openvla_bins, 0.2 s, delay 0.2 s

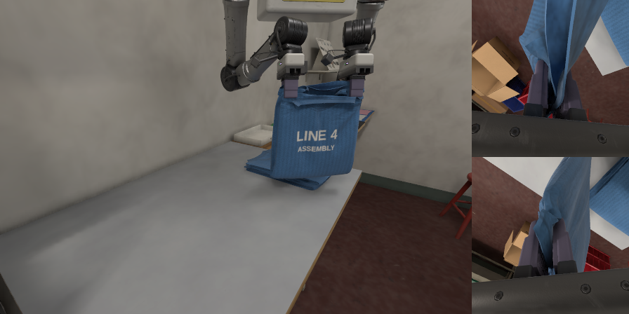R 159 -186 697, 2 99 13, -9 -13 99, 9. L 359 -194 716, 2 99 14, -10 -13 99, 9. Base. Camera 1232, 0 -93 -37

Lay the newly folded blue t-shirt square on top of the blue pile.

128 128 128 128 128 128 15 128 128 128 128 128 128 16 128 128 154
